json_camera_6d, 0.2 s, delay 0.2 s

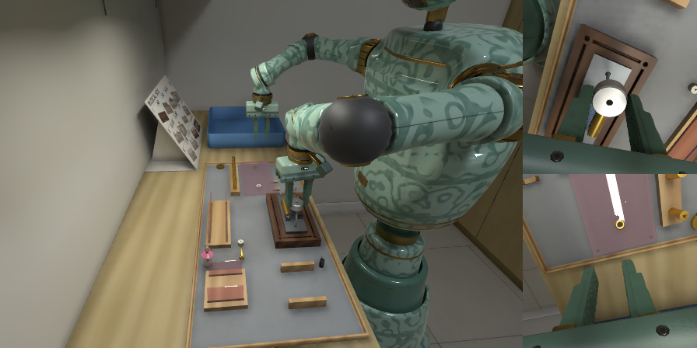R -1 -141 1123, -3 87 49, -99 2 -10, 27. L 92 68 789, -2 87 49, -96 12 -25, 35. Base. Camera 570, 3 -87 -49
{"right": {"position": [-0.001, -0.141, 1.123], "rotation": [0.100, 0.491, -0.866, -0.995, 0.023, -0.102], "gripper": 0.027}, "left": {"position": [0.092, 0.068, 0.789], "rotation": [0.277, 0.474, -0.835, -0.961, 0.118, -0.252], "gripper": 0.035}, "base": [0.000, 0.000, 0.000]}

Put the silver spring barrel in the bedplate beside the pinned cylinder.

{"right": {"position": [-0.001, -0.141, 1.122], "rotation": [0.100, 0.491, -0.866, -0.995, 0.023, -0.102], "gripper": 0.027}, "left": {"position": [0.094, 0.072, 0.793], "rotation": [0.275, 0.477, -0.834, -0.961, 0.117, -0.250], "gripper": 0.024}, "base": [0.000, 0.000, 0.000]}
